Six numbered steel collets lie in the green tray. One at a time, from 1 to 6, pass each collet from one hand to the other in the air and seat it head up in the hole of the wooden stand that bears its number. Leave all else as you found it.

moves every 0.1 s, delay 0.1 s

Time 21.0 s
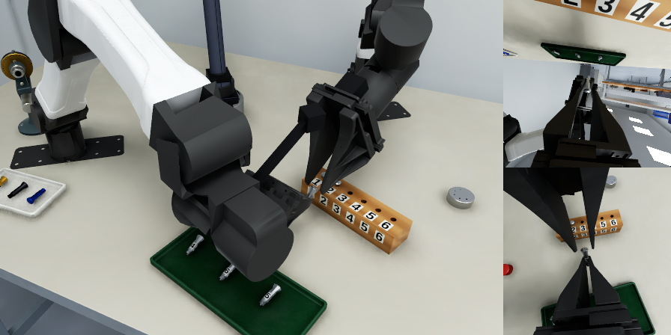C537 R519594361555569547571492430007 L520590363434548442566501425024

hold
L500501500
L500501500500499500476
hold
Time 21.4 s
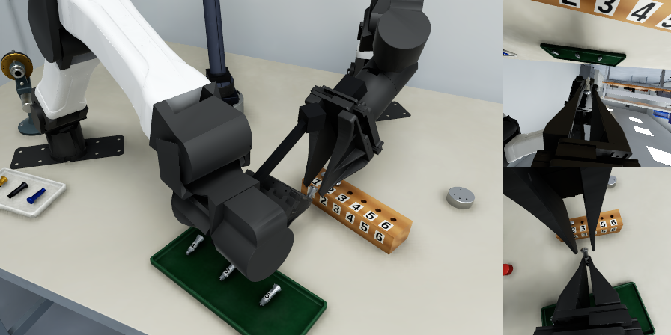C537 R519594361555569547571492430007 L520590363434548442566501425012

hold
L500501499500500500500
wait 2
R500498501501500500517
hold
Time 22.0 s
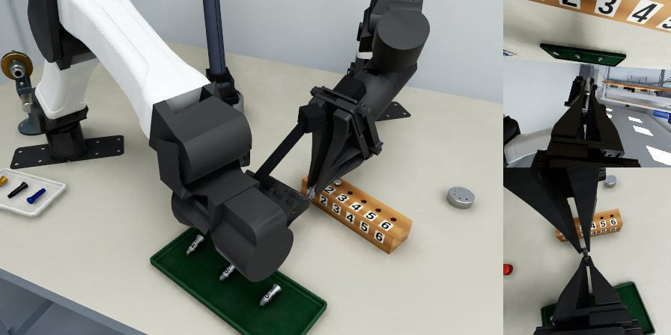C537 R519594361555569547571492430007 L520591362434548442566501425011

hold
hold
R496501497499500500500 L504499503503500497500
R487504491498499501500 L510498510507500493500
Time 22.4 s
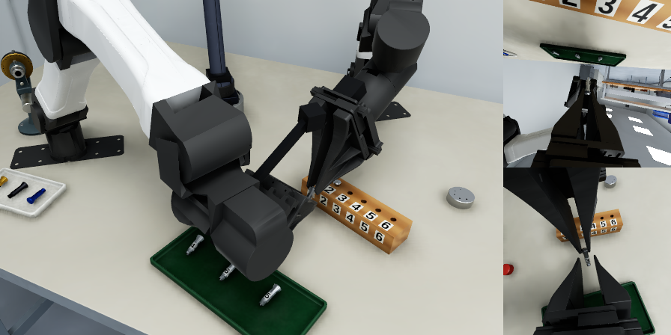C537 R519594361555569547571492430024 L520591363434549443567501425011

R476508488494497505500 L517498517512500487500
R467511487488494510500 L523500522516500482500
R462512491483492514500 L526503526519500480500
R459511496481491516500 L527505528521500478500
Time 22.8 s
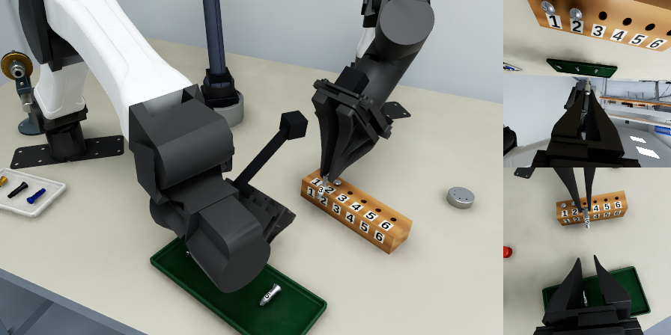C537 R508598357543581540576491436024 L528591370447571454567502426011

R459510500481491516500 L526508527521500479500
R458509502480490516500 L523511523519500480500
R458509502480490516500 L517513517515500485500
R458510502480491516500 L510514510509500491500
